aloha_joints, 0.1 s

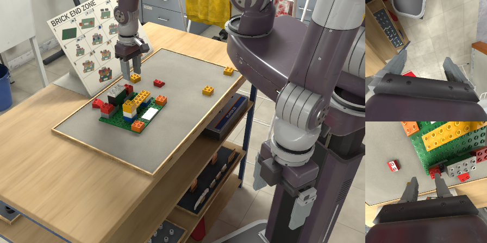R joints 57 69 -9 105 2 16 8, 280 -527 99, 0 2 -100, 92 39 1, 43. L joints 17 7 32 122 0 19 -17, 317 265 259, 0 0 -100, 0 100 0, 94. Torso joints 907. Base. Camera 713 592 832, -39 -68 -62, -87 49 1
[0.292, 0.130, 0.567, 2.123, 0.004, 0.323, -0.296, 1.00, 1.000, 1.208, -0.151, 1.826, 0.030, 0.271, 0.138, 0.46, 0.907, 0.000, 0.000, 0.000]

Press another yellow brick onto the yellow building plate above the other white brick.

[0.291, 0.131, 0.567, 2.122, 0.001, 0.323, -0.292, 1.00, 1.099, 1.304, -0.165, 1.677, 0.000, 0.332, 0.139, 0.46, 0.907, 0.000, 0.000, 0.000]
